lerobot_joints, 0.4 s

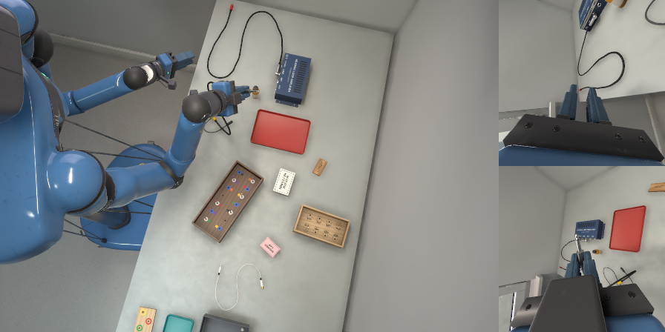R joints -17 22 134 0 -107 48, 559 -72 341, 73 21 -65, -28 -78 -56, 11. L joints -9 -25 128 -28 -38 119, 480 218 144, 92 15 -36, -35 -6 -93, 21. Torso joints 670. Base. Camera 329 -554 1501, 12 22 -97, 89 -45 0
{"right_j1.pos": -16.8, "right_j2.pos": 21.7, "right_j3.pos": 134.4, "right_j4.pos": -0.4, "right_j5.pos": -106.7, "right_j6.pos": 48.2, "right_grip.pos": 12, "left_j1.pos": -9.0, "left_j2.pos": -25.2, "left_j3.pos": 127.9, "left_j4.pos": -28.0, "left_j5.pos": -38.1, "left_j6.pos": 119.3, "left_grip.pos": 23, "t1.pos": 670.2, "forward.pos": 0.0, "left.pos": 0.0, "turn_left.pos": 0.0}

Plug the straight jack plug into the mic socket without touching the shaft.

{"right_j1.pos": -15.9, "right_j2.pos": 17.3, "right_j3.pos": 128.7, "right_j4.pos": -0.1, "right_j5.pos": -106.8, "right_j6.pos": 50.8, "right_grip.pos": 0, "left_j1.pos": -9.0, "left_j2.pos": -25.3, "left_j3.pos": 127.9, "left_j4.pos": -28.0, "left_j5.pos": -38.0, "left_j6.pos": 119.3, "left_grip.pos": 23, "t1.pos": 670.3, "forward.pos": 0.0, "left.pos": -0.1, "turn_left.pos": 0.0}
